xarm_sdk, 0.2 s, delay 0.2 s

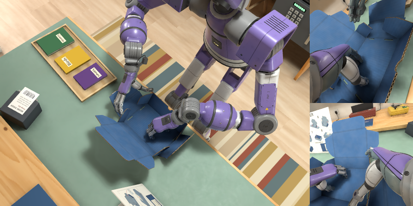R 410 -77 843, -5 69 -72, 98 -10 -16, 96, tips 15 -34 108, 21 127 109, 4 128 110, -12 129 106. L 397 50 752, 0 0 -100, -82 57 0, 53, tips 15 -13 125, 21 -82 125, 4 -80 125, -13 -80 122. Base. Camera 961 435 2167, -40 -30 -87, -70 71 7
right.set_servo_cartesian([410.2, -76.8, 843.0, -167.8, -42.4, 76.1])
right.set_gripper_position(850)
right.move_thumb(15.4, -34.4, 108.0)
right.move_index(21.1, 127.2, 108.9)
right.move_middle(3.7, 128.4, 109.7)
right.move_ring(-12.4, 128.9, 106.3)
left.set_servo_cartesian([396.5, 50.2, 752.4, -179.9, 0.0, -125.0])
left.set_gripper_position(468)
left.move_thumb(14.8, -12.9, 124.6)
left.move_index(21.3, -81.5, 125.4)
left.move_middle(3.9, -79.9, 125.2)
left.move_ring(-12.7, -80.3, 121.9)
base.move(0.0, 0.0, 0.0)

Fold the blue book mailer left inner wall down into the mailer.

right.set_servo_cartesian([404.7, -73.6, 820.4, -169.2, -42.6, 76.6])
right.move_thumb(15.4, -35.0, 107.7)
right.move_index(21.2, 127.4, 109.0)
right.move_middle(3.7, 128.3, 109.9)
right.move_ring(-12.4, 128.7, 106.7)
left.set_servo_cartesian([394.8, 52.2, 739.1, -180.3, 0.1, -124.9])
left.move_thumb(15.8, -15.9, 124.6)
left.move_index(21.3, -84.0, 125.5)
left.move_middle(3.9, -84.0, 126.2)
left.move_ring(-12.7, -80.4, 121.9)
